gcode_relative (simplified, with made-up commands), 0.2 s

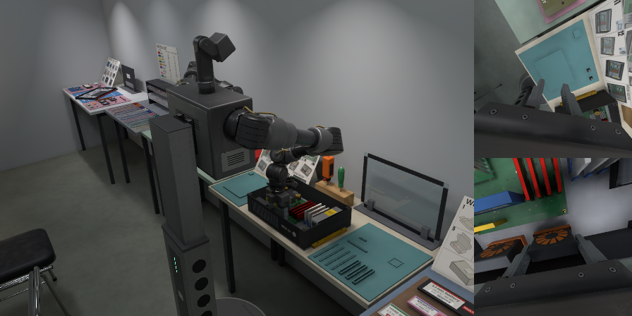R 308 -67 69, 0 0 -100, 2 -100 0, 85. L 372 374 232, 0 0 -100, 80 -61 0, 33. Base. Camera -601 -1277 1054, 46 78 -42, 84 -53 -7

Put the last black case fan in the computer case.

T1 G91 G1 X0.0 Y0.0 Z0.0 A0.0 B0.0 C0.0 S94.5
